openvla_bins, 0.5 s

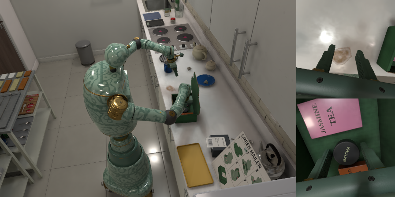R 268 81 1772, 8 69 72, 100 -7 -5, 61. L 224 -204 1893, 35 70 62, 1 66 -75, 44. Base. Camera 1273, -8 -75 -66

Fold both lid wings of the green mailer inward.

105 73 76 128 128 128 141 128 128 128 128 128 128 102 128 128 128
